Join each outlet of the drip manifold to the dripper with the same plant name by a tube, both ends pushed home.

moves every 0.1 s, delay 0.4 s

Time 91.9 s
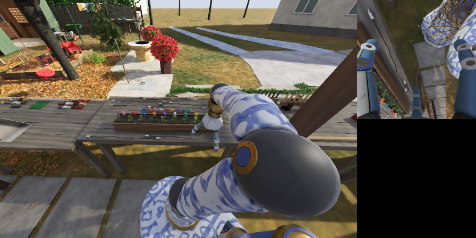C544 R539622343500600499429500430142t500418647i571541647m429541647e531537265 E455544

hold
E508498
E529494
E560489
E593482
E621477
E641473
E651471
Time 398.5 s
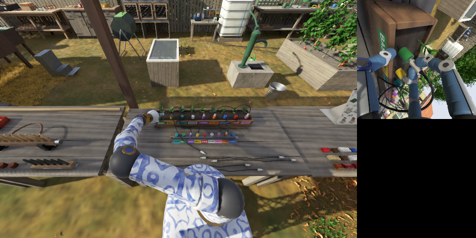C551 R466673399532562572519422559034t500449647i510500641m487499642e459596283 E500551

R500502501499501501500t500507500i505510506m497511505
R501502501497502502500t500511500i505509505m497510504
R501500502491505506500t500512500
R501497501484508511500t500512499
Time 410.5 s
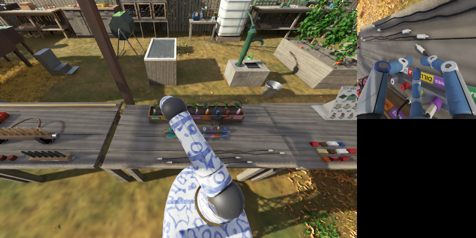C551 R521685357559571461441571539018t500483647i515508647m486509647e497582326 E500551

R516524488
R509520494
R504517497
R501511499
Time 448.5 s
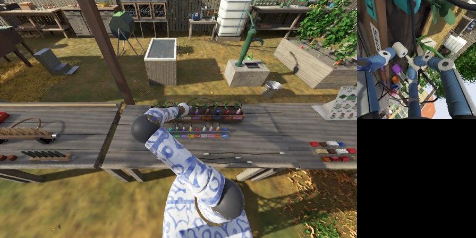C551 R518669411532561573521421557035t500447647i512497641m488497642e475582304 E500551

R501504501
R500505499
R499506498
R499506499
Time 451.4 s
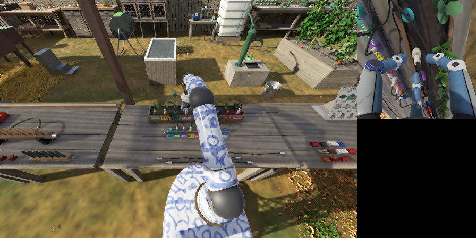C551 R517667411500600500566500575040t500472647i524514647m476514647e523577334 E500551

Rt500505500
R500501500t500505500i495497500m504498500
Rt500505500i495497500m504497500
Rt500505500i495497500m504497500
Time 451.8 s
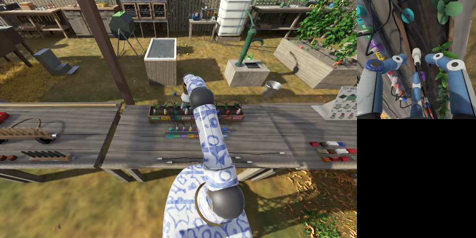C551 R517667411500600500566500575040t500472647i524514647m476514647e523578335 E500551

Rt500505500i495497500m504497500
R500500500t500505500i495497500m505498500
Rt500505500i495497500m505498500
Rt500505500i495497500m505498500
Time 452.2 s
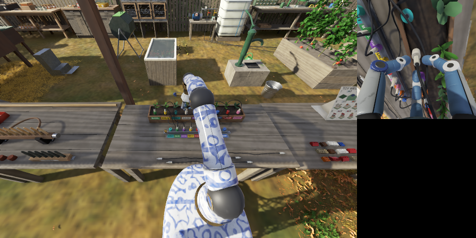C551 R517668412500600500566500575026t500480647i517510647m481511647e523578335 E500551

Rt500505500i495497500m505497500
Rt500505500i494497500m505497500
R500501499t500505500i499500499m505497500
Rt500503500i499500499m500500499
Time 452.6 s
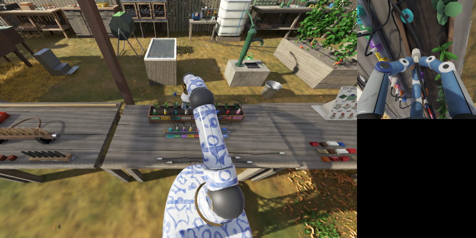C551 R517668412500600500566500575015t500485647i513507647m485509647e523578335 E500551

R500502499t500506497i489494494m509495495
R500504499m509494495
R500505499
R500506499
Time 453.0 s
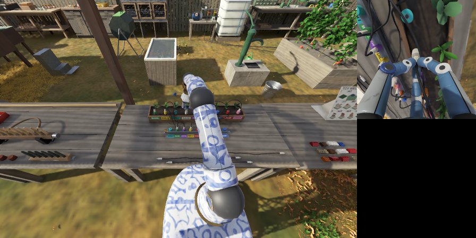C551 R517668412500600500566500575006t500490647i510505648m489507648e523578335 E500551

R500508499
R500509499
R500511499
R500513499
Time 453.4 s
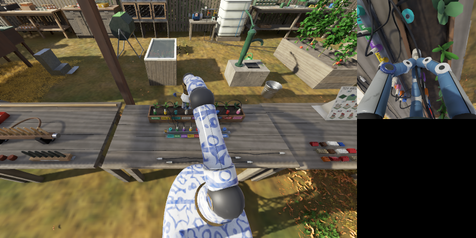C551 R517668412500600500566500575004t500491646i508503647m489505647e523578335 E500551

R500514499
R500515499
hold
hold
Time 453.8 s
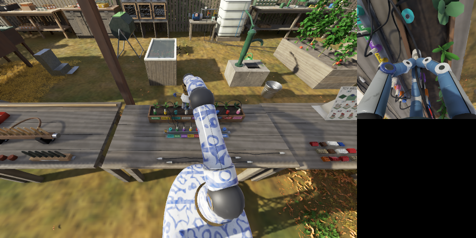C551 R517669412500600501566499575003t500491646i508503646m489505647e523578335 E500551

R501509499t500504498i492497497m508496497
R501507499t500500499i498501498m503499498
R500504499t500494500i504504500m498502500
R500501499t500493500i506505500m496503500
R500493499t500492501i506506501
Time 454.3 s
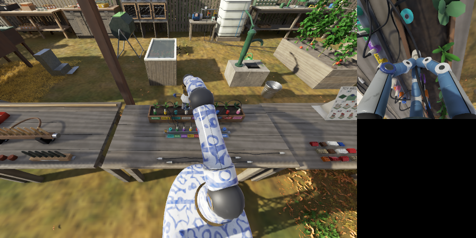C551 R517670412500600501566499575003t500491646i508503646m489505647e523579336 E500551

R500483499t500496501i506505501m496503501
R501472500t500499500i503502500m498501500
R503469497499501502500i500501500
R513478482495506508500i499500500m501500500
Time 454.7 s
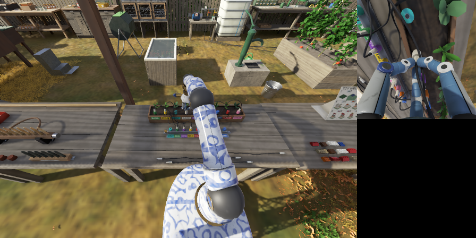C551 R517669411500600500566500575007t500488646i510504646m489506646e523578335 E500551

R525491466491511515500
R534502457488514519500
R535510454487515520500
R535511453487515520500
